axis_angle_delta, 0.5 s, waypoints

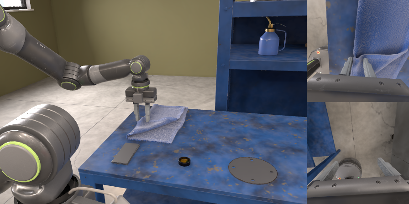R 641 -234 114, 0 0 -100, 0 -100 0, 110. L 493 475 31, 0 0 -100, 100 3 0, 30. Camera 830 -433 453, -29 89 -35, 96 29 -4

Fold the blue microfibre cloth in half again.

right position: 0.0 0.0 0.0
left position: 0.0 0.0 2.6; rotation: 0.22 0.90 0.37 0.4; gripper: 3.4
